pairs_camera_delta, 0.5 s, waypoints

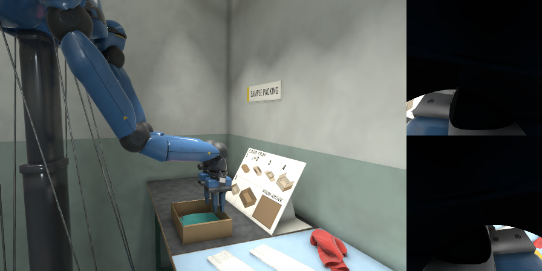R 59 286 952, 1 100 9, 96 -4 29, 19. L 31 278 1043, 1 100 9, -96 4 -29, 19. Base. Camera 462, -1 -100 -10

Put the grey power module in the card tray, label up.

R: position x=+0 y=-40 z=-31 rotation rx=+0.2 ry=+0.3 rz=-0.5 grip=+16 | L: position x=-8 y=-45 z=+30 rotation rx=-0.3 ry=-1.7 rz=-0.3 grip=+11 | base forward=+0 left=+0 turn_left=+0.0
